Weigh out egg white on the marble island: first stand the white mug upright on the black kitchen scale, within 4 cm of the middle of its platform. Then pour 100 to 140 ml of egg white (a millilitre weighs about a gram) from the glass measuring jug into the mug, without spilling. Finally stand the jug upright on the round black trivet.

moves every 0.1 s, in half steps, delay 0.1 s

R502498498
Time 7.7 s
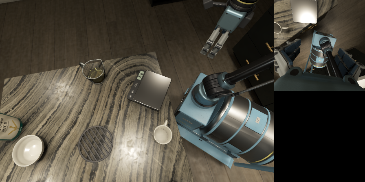C569 R565613338500600500555500583120

R498504488500502500500
R491510476500506500500
R480522459500510500500
R468534441500516500500
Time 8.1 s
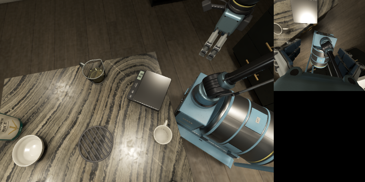C569 R563615334500600500558500581120

R459544425500520500500
R454550414498524500500
R453552410498524500500
R453552410498524500500
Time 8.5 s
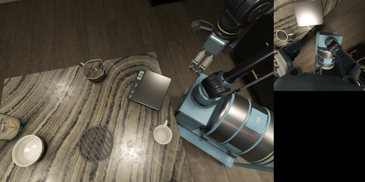C569 R554625318501600501570499571120

R453552412498524502500
R453552412498524502500
R453552412498524500500
R451552412498524500500
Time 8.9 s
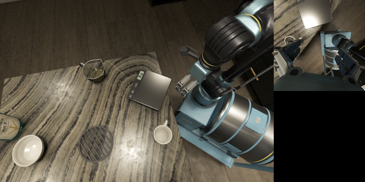C569 R545636301500600501581499558120

R450554414498526500500
R450554414498526502500
R451554412498524502500
R453552412498524500500
